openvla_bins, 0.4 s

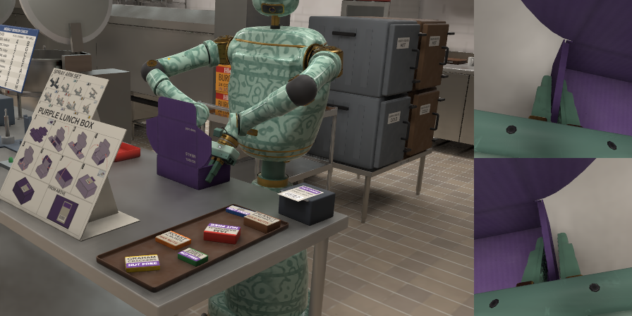R -249 18 1925, -52 83 -20, -72 -30 63, 14. L -96 65 1789, -47 85 -24, -72 -22 65, 6. Base. Camera 1498, 4 -96 -28

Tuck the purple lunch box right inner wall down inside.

130 135 129 128 128 128 31 127 128 126 125 129 125 24 128 128 128
